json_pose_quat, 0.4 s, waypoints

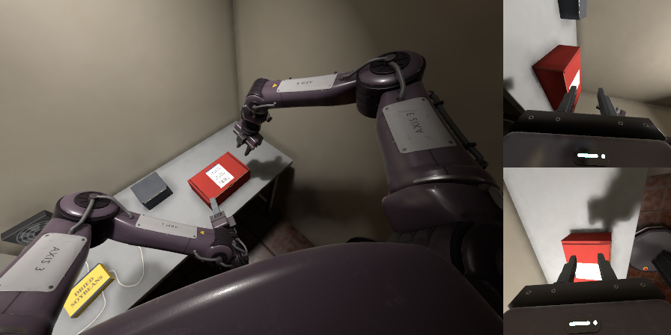R 612 -141 188, 17 20 -96, -86 -45 -25, 40. L 413 24 154, 98 11 -18, 17 4 98, 40. Base. Camera 127 -24 740, 56 -18 -81, -30 -95 0
{"right": {"position": [0.612, -0.141, 0.188], "rotation": [0.130, -0.851, 0.507, -0.024], "gripper": 0.040}, "left": {"position": [0.413, 0.024, 0.154], "rotation": [0.432, 0.506, 0.576, 0.476], "gripper": 0.040}, "base": [0.000, 0.000, 0.000]}

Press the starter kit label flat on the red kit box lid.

{"done": true}
